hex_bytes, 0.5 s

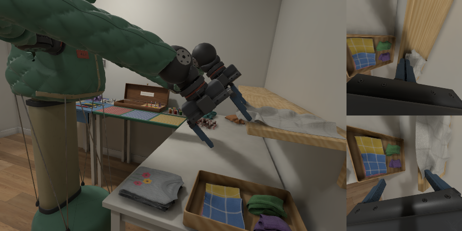R 150 142 445, 71 71 -3, 71 -71 -6, 105. L 243 95 623, 66 69 -30, 64 -72 -25, 2. Base. Camera 1213, 2 25 97, 100 -8 0

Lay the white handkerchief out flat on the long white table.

8008008008008008000D48777FF7FB800800800F20800800800
